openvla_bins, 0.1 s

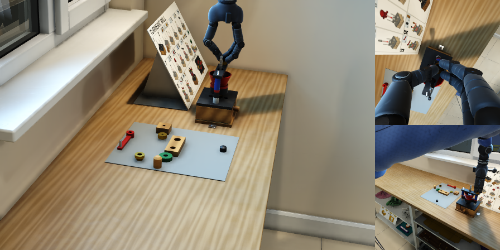R 114 -227 1966, -6 90 42, 99 0 13, 1, tips 0 -9 172, 15 12 176, -15 18 178. Base. Camera 814, 6 -90 -42

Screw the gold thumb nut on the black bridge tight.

128 128 128 127 161 143 0 128 129 128 128 128 128 128 128 128 128 128 128
